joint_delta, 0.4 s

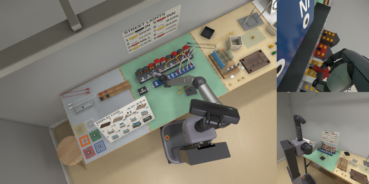R joints 85 -7 39 65 -15 42 -96, 621 150 65, 86 -10 -50, 23 95 20, 1, tips 15 28 90, 16 46 91, 6 38 53, -9 36 46. Torso joints 826. Base. Camera -15 272 1687, 28 3 -96, -20 -98 -9

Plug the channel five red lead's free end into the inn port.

R496500499498497498503499t501514493i503486491m500500500r500500501 B500500500
